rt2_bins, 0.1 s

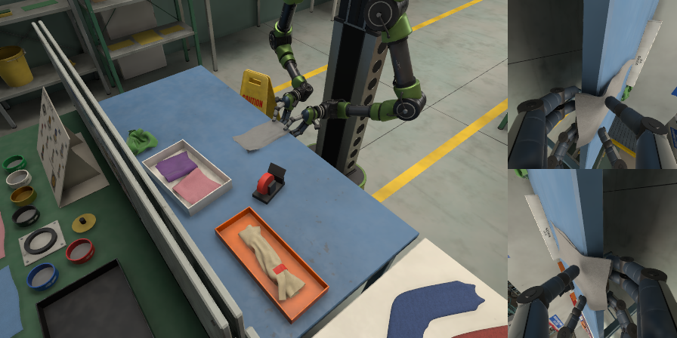R 340 -43 -3, 84 25 -49, -50 0 -87, 37, tips 0 -27 145, 12 27 146, -12 27 146. L 341 45 -3, 84 -24 -49, 50 -1 87, 38, tips 0 27 145, 12 -28 147, -12 -28 146. Base. Camera 1140 888 944, -40 -57 -72, -80 60 -3

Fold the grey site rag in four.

0 127 128 129 128 128 128 196 128 129 128 128 128 128 128 128 128 128 128 128 128 128 128 193 128 128 128 128 128 128 128 128 128 128 128 128
